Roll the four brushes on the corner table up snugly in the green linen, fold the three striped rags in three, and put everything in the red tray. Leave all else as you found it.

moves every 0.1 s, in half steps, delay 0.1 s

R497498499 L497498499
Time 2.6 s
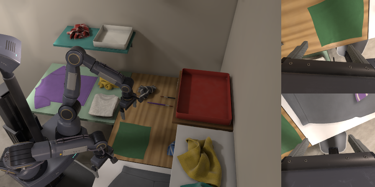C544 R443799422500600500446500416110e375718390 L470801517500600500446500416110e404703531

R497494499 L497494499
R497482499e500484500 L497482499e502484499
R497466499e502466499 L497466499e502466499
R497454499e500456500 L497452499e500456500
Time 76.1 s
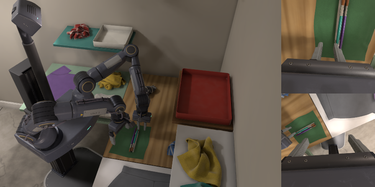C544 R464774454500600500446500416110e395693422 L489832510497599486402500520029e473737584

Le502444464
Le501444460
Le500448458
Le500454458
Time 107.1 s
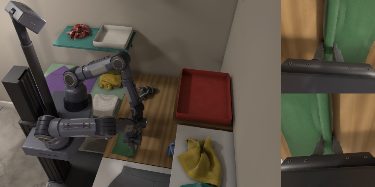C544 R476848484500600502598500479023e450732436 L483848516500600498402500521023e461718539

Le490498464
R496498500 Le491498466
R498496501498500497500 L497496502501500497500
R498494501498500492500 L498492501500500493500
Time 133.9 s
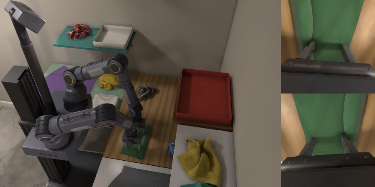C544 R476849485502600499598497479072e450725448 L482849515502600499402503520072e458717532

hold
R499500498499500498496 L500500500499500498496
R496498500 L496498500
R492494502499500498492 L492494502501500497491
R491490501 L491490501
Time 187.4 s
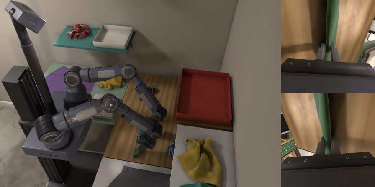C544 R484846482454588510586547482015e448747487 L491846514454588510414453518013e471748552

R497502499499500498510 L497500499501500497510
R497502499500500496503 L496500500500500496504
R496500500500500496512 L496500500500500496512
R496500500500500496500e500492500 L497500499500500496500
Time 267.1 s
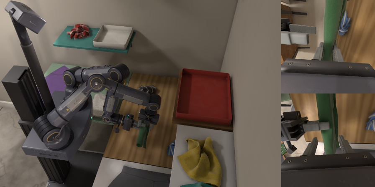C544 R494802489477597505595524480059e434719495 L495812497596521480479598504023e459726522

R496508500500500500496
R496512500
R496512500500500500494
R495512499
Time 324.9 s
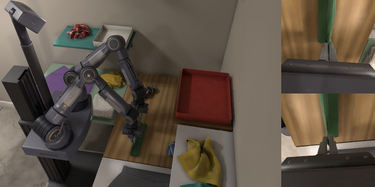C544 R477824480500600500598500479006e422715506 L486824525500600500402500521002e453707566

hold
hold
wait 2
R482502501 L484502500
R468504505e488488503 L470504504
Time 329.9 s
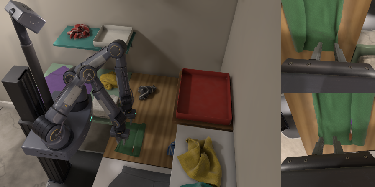C544 R459839488500600500598500479027e418717511 L467839526500600500402500521039e456709556

R544490506500500500515 L537490473500500500507
R544494499 L540494481
R544498492502500499506 L543500486500500500506
R545502489 L544502487
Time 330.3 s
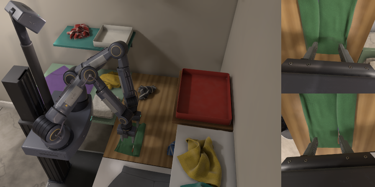C544 R469837490500600499598500479057e420720511 L475837520500600500402500521057e458711557

R544504487500500500507 L543504490499500498507
R540504490 L539504491
R533504492 L533502492500500500500
R519502496 L520500495
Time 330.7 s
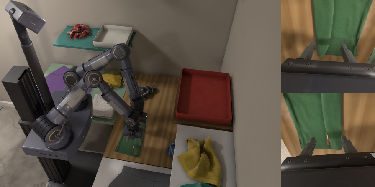C544 R478838488500600500598500479070e426725509 L484838518500600500402500521070e460716558

hold
hold
hold
R490502506500500496487 L489502502500500496487
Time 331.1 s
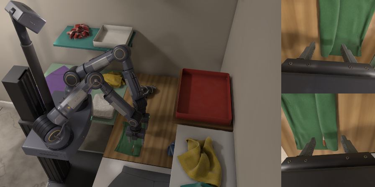C544 R481838487500600500598500479070e427726508 L487838517500600500402500521070e461717558

R482504513500500493473 L480504505499500494473
R478504518499500491500 L475506506499500491500
R478506518498500492462 L476506507499500491470
R477508516498500492500 L476506507498500492500
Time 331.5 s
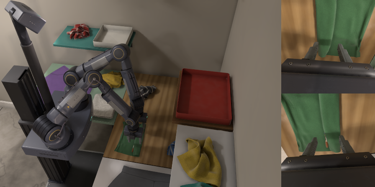C544 R478839490504600499598496479053e424725511 L484839518504600499402504520046e460715556

R480508517499500494486 L476506507499500494493
R481508511500500496500 L479508504500500496500
R484512505501500497495 L482512501499500498496
R485514502 L485514502499500498500
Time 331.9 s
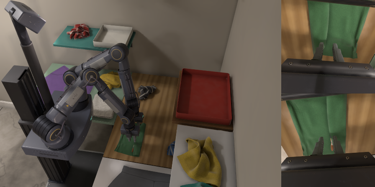C544 R474841493509600498597491479025e420724514 L480841520509600498403509520024e458712551

R485514502499500498495 L485514502501500497494
R484512500 L484512500
R484512500499500498500 L484512500499500498500
R489512502501500497500 L489512502499500498500
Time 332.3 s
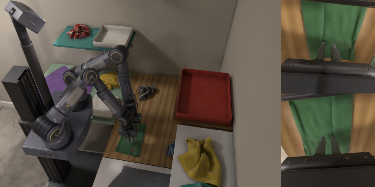C544 R471844494510600498597490479015e420725515 L477844520510599498403510521014e458712546

R496512500 L496512500
R499510498 L499510498
R499510498499500498500 L499510498501500497500
R500510500 L497510499
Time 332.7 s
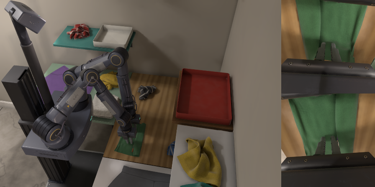C544 R470847494511599498597489479015e420726515 L476847521510599498403511520014e459714542

R497508499 L497508499
R497506499
R497502499500500500504 L498502501500500500504
R499502498 L500502500
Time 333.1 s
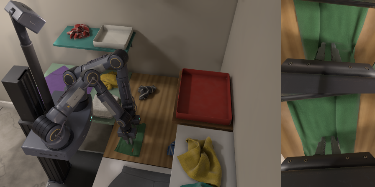C544 R470848494512599497597488479014e421727515 L476848521512599498403512520014e459714539

R501502497501500502507 L502502499501500502507
R503502498 L502502499
R503502498501500502510 L502502499499500503503
R501502497499500503500 L503502498499500503500
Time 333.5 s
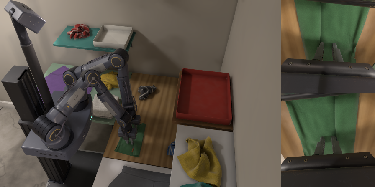C544 R471848494511599498597489479021e421727514 L476848520510599498403511521021e459715541

R501504497500500504503 L503502498501500502504
R501502497 L503502498501500502500
R501502497501500502503 L502502499501500502500
R503502498 L503502498
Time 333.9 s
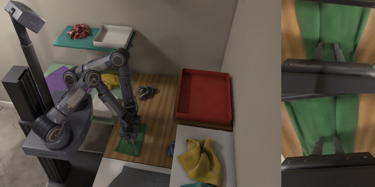C544 R472848494508600498598492479028e422728514 L477848520508600498403508521028e461716546

R503502498500500500503 L503502498500500500505
R503502498500500500500 L503502498
R502502496500500500503 L502502499501500502503
R502502496500500500500 L503502498
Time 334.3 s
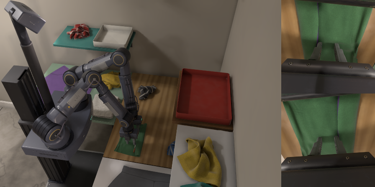C544 R472848494507600498598493480034e423729514 L478848520507600498402508521033e461717547

R502502496 L502502499500500500503
R503502498500500500500 L503502498
R503502498500500500505 L502502499500500500503
L503502498
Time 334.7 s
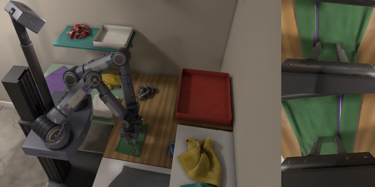C544 R473848494506600499598494480037e423729514 L478848520506600499402506521039e462718549

R501502497500500500500 L502502499500500500500
L502502499
hold
hold
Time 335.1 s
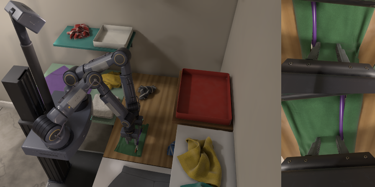C544 R473848494505600499598494480042e424730513 L479848520505600499402506521042e462719550

R499494498 L499494498
R499484498500500500500 L497484499500500500500
R497476499 L496476500
R492476498500500500497 L497476499500500500504
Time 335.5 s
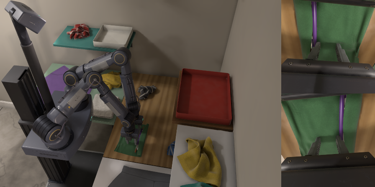C544 R474847494505600499598495480042e423729513 L479847520505600499402505521042e462718551

R478480487501500502500 L508478486501500502500
R467482476500500504493 L518482475502500503508
R459484471500500504500 L524484469500500504500
R457484472500500504500 L523486472500500504500
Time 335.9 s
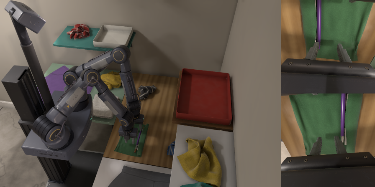C544 R470843491504600499598496480035e422724512 L481843518504600499402504521050e461716553

R461490479 L518490472
R467498485501500502496 L515496470501500502504
R471502487 L512500469501500502500
R471500487 L510502470501500502500
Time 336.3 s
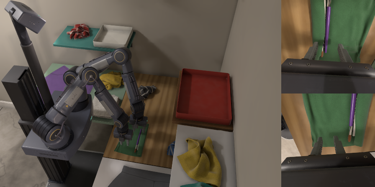C544 R462841487502600500598498480031e421719510 L485841512501600500402501521054e462719552

R472500489 L510502470499500503500
R470502490499500503495 L510500470499500503505
R470502490 L510500470501500502500
R472502489501500502500 L509502473
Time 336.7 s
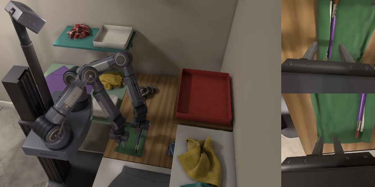C544 R456841484501600500598499480026e421717509 L488842505499600500402499521059e464722549

R478504495 L506512482500500500500
R483508499 L503520493
L500520500
L498514501500500500500
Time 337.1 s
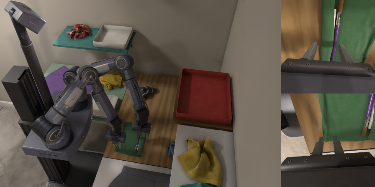C544 R452843483500600500598500480026e421716507 L490844502499600500402499521059e465726546

L497510499
L497512499
L497512499
L500510500500500500497
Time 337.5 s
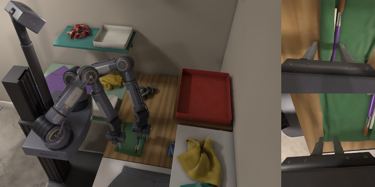C544 R452843483500600500598500480026e422716507 L489847502498600500402498521059e466728545

hold
L496500500
hold
L496498500500500500494
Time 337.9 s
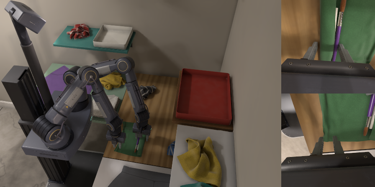C544 R452843483500600500598500480026e422716507 L489849502498600500402498521056e466729545

L496498500e501504506
Re504498495 L496500500500500500497e501504506
L496500500e501502502
L495498499500500500496
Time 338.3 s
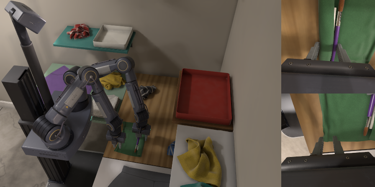C544 R452843483500600500598500480026e422715507 L489849502498600500402498521047e466729546

hold
hold
hold
hold
hold
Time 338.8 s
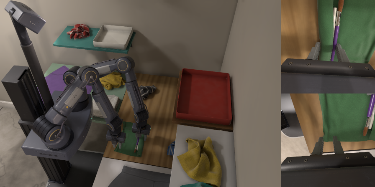C544 R452843483500600500598500480026e422715506 L488849502498600500402498521043e466729546

L497498499500500500497
L497498499500500500509
hold
hold
hold
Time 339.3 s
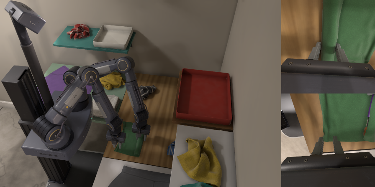C544 R452843483500600500598500480026e422715506 L488849502498600500402498521040e466729546

L500500500
hold
hold
L499498498501500497497
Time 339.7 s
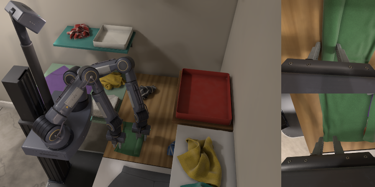C544 R452843483500600500598500480026e422715506 L488849502498600500402498521042e466729546

L499498498501500497496
L499498498500500500500
hold
L500500500
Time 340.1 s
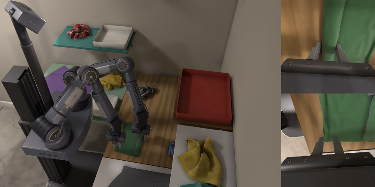C544 R452843483500600500598500480026e422715506 L488849502498600500402498521038e466729545

hold
L500498500
hold
L501498497500500500497
L501498497500500500496
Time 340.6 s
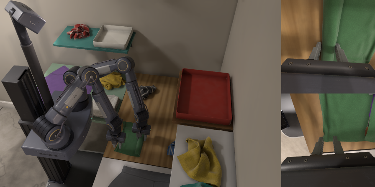C544 R452843483500600500598500480026e422715506 L489849502498600500402498521038e466729546

hold
hold
L500498500500500500497
hold
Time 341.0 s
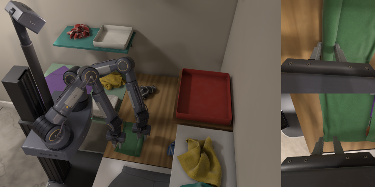C544 R452843483500600500598500480026e422715506 L489849502498600500402498521032e466729546

hold
L499500498
hold
hold
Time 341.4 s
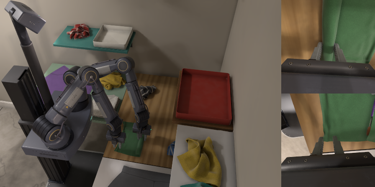C544 R452843483500600500598500480026e422715506 L489849502498600500402498521032e467730546

hold
hold
L499498498
hold
hold
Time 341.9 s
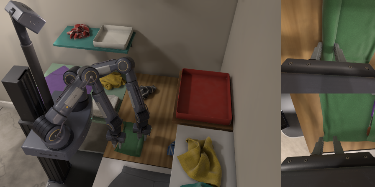C544 R452843483500600500598500480026e422715506 L490849502498600500402498521032e467730546

L500500500
hold
hold
hold
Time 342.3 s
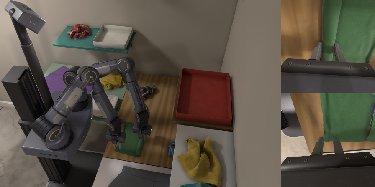C544 R452843483500600500598500480026e422715506 L490849502498600500402498521032e467730546

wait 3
L497498499
L497498499500500500505
hold
L497498499
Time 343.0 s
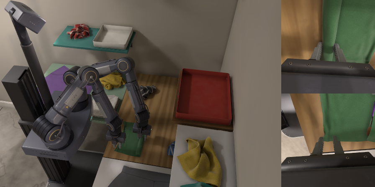C544 R452843483500600500598500480026e422715506 L490849502498600500402498521032e467730546

hold
L497498499499500498503
hold
L499498498502500499504
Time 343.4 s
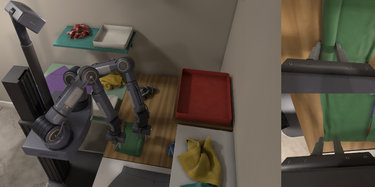C544 R452843483500600500598500480026e422715506 L489849502498600500402498521040e466730546

L499496498
L497494499500500500500
L498486501
L498478501
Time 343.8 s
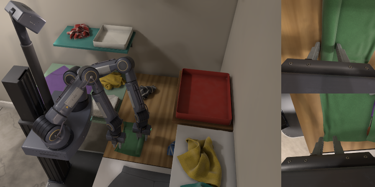C544 R452843483500600500598500480026e422715506 L489848502498600500402498521044e466729545

L499474498
L499474498
L497474499
L498474504
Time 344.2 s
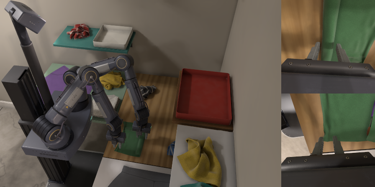C544 R452843483500600500598500480026e422715506 L490843502498600500402498521044e465726547

L489480521
L482486539499500498497
L476488550
L478488548501500497500
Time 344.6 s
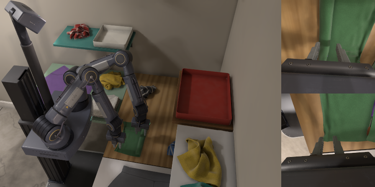C544 R452843483500600500598500480026e422715506 L487839507499600500402499521044e463721550

L484492528
hold
hold
hold
hold
